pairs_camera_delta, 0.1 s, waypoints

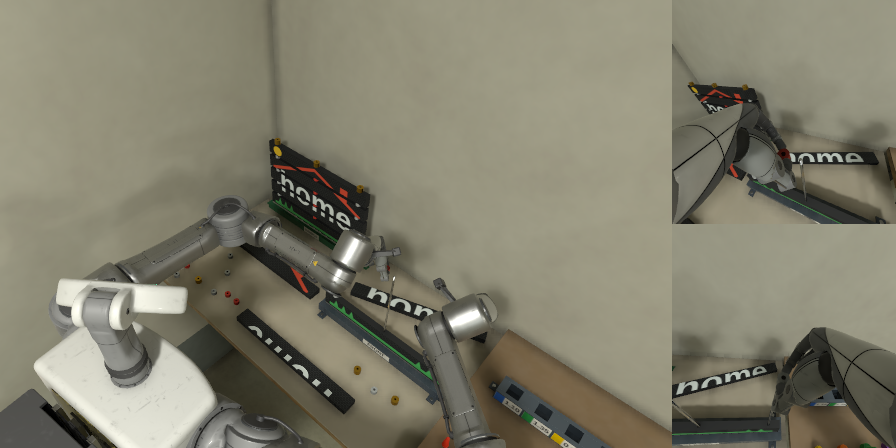R 296 220 1157, -23 42 88, 88 -29 37, 5, tips 17 36 122, 18 67 124, 7 48 73, -11 45 65. L 131 120 1249, 37 69 62, -3 68 -74, 5, tips 17 -36 122, 18 -66 124, 7 -48 73, -11 -45 65. Base. Camera 1270, 4 -73 -68

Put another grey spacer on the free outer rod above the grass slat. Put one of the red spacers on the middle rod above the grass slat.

R: position x=-1 y=+0 z=+4 grip=-5 thumb thumb_x=-1 thumb_y=+3 thumb_z=-1 index index_x=+0 index_y=-3 index_z=-1 middle middle_x=+0 middle_y=+0 middle_z=+0 ring ring_x=+0 ring_y=+0 ring_z=+0 | L: position x=+0 y=+0 z=+0 grip=-5 thumb thumb_x=-1 thumb_y=-3 thumb_z=-1 index index_x=+0 index_y=+3 index_z=-1 middle middle_x=+0 middle_y=+0 middle_z=+0 ring ring_x=+0 ring_y=+0 ring_z=+0 | base forward=+0 left=+0 turn_left=+0.0
